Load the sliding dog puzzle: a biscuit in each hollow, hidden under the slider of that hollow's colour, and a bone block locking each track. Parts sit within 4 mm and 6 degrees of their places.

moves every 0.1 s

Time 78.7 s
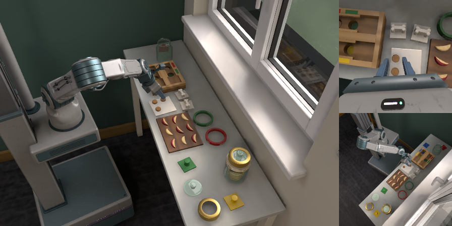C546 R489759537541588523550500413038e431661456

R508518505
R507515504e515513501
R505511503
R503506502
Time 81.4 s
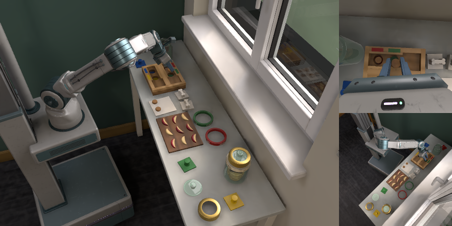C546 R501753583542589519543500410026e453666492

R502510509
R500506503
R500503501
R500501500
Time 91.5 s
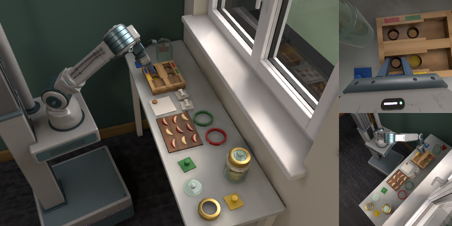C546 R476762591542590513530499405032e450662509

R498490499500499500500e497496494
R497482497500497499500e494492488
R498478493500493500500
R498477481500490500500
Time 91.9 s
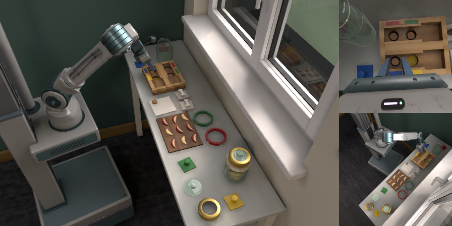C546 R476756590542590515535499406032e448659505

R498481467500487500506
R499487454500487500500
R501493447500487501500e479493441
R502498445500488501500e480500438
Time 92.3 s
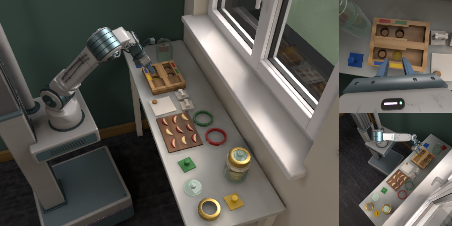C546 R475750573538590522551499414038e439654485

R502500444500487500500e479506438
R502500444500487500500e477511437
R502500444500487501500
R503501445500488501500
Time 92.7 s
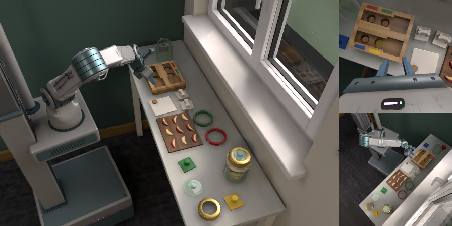C546 R476750550533590529566500425038e430658459

R503503448500489500500
R503506456500489500500
R503509466500488500500
R503509481499490500500e497525476
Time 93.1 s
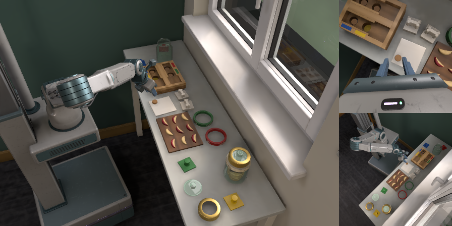C546 R477752532528590534577500436038e421668440

R502508492499493500500e503517488
R501506500e505508497
R501503501e503503500
R501501501500499500500e501500501
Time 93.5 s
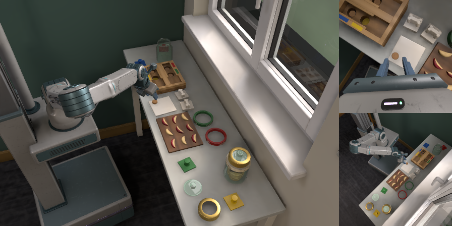C546 R477754530526590535581500441038e422673437

hold
R500500500
hold
R500500500
R501503501
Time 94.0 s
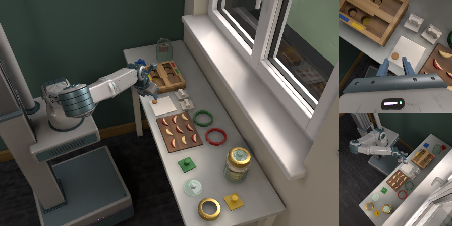C546 R478754530526590536581500442038e422673437

R501507503
R503512506
R504517507
R505519508
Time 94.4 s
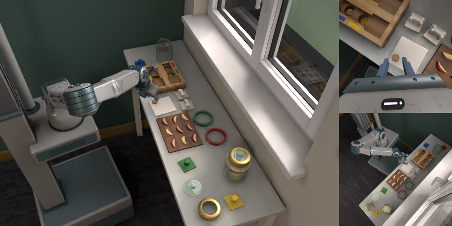C546 R479759532526590536581500442038e426674439

R504518507
R504514505
R503510504
R502506502
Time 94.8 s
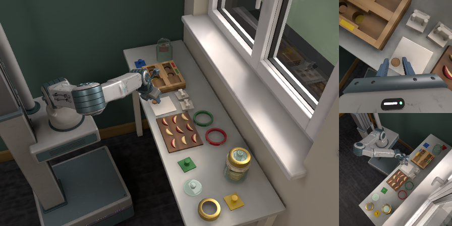C546 R480765534526590536581500442038e431675442

R500503502
hold
R500500500
hold
R500500500500501500485
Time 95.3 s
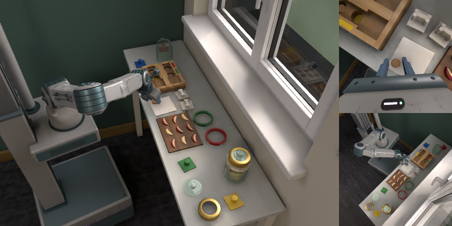C546 R480766535526590536581500442038e432675442

R500500500
R500500500500500500500e501504498
hold
hold
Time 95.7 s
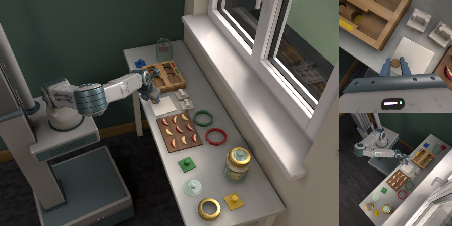C546 R480766535526590535581500441026e432676442

hold
R500496500
R500490500
R500481502500504500500
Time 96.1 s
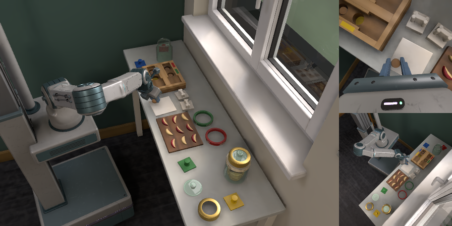C546 R481763535526590535581500441026e431675442

R500475506500508500500
R500472516500512500500
R501473527500514500500
R501480539499514500500e513472543
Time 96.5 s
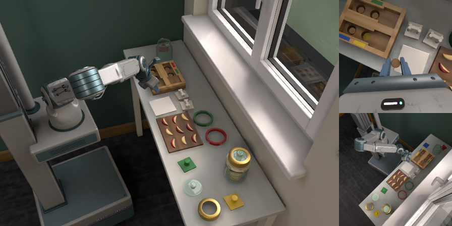C546 R481752543532590530569500428026e429665449

R500487547499514500500e519477551
R500495551500513500500e522483555
R499499551500512499500e522488556
R500502550500511499500
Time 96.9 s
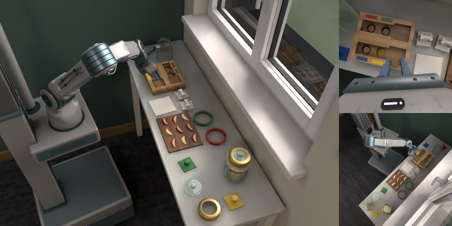C546 R481750560536590524557499418026e438658471

R500505546500511500500
R500508536500511500500
R500510524500510500500
R500509512500507500500
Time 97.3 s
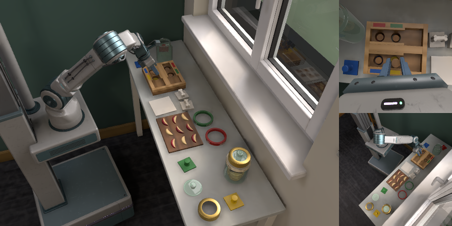C546 R481754577539590518543499410026e445658489

R500507504500505500500
R500504500
R500503500
hold
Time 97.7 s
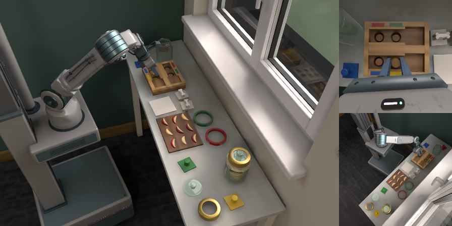C546 R481756577540590516540499408026e446658492

hold
hold
R500502500
R500506500
R500510500
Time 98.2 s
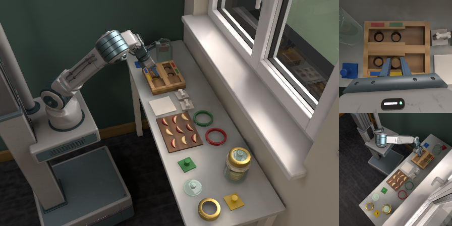C546 R481757577540590516540499408026e446659493

R500512500
R500512500e507508502
R500510500e506507501
R500506500e504504501
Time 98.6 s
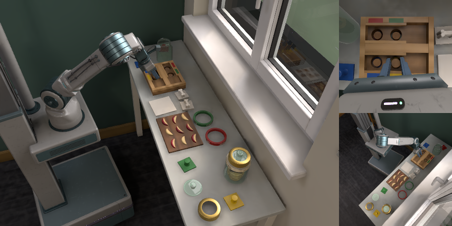C546 R481761577540590516540499408026e449662494

R500503500500500500510e502501501
R500501500500500500505e501501500
hold
hold
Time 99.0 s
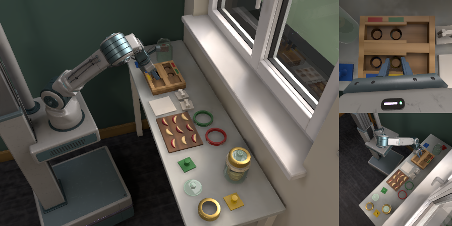C546 R481762577540590516540499408031e449662494

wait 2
R499496500
R498490500
R496482502500498499500
R492478505501495499500
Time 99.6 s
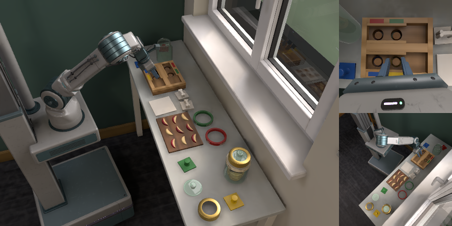C546 R480758577540590517541499409031e447660493

R483479516501492499500
R475483527501491500505e496495510
R469490537501491500500e501499522
R466495541501491499500e503501530
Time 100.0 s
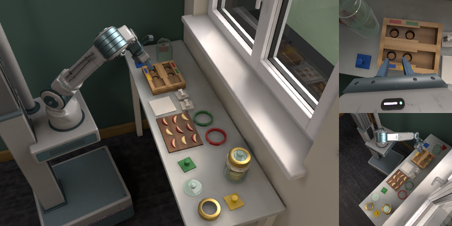C546 R471751587538589523551500414036e445657497

R465498544501492499500e504502536
R465500543501493499500e504505537
R470502539501493500500
R475504533500492500500
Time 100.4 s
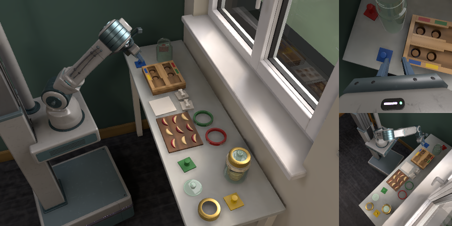C546 R457751604537589528560500420036e446658511

R484505524500493500500
R491505514501494499500
R497503506
R500502502501498500500
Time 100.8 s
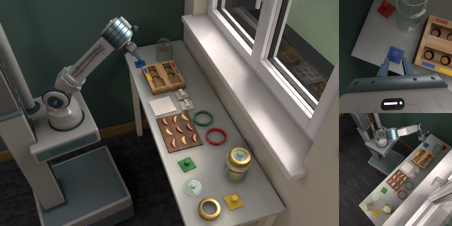C546 R453753611535588531566500425036e447660517

hold
hold
hold
hold
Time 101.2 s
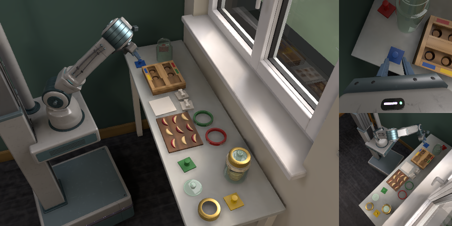C546 R453753611535588532567500426036e448661517

R501503502
R503507504
R506512506
R508516507
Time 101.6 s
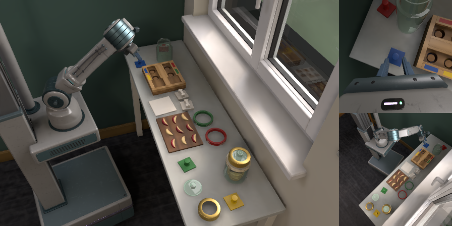C546 R454756613535588531567500426036e449662519

R508518508e510516510
R507518508e510516510
R506515505
R504511503
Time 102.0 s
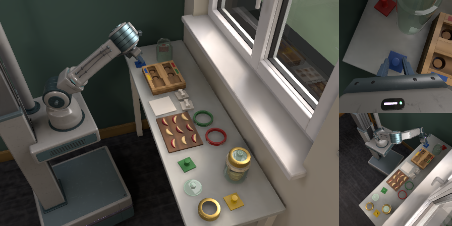C546 R458764616535588531567500426036e452668522

R502506502
R502503501
hold
R500500500
R500500500500500500479
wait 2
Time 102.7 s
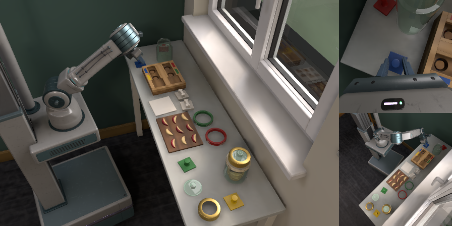C546 R458765616535588532567500426036e453669523

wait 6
R500499500500500500504
hold
hold
R500500500
hold
hold
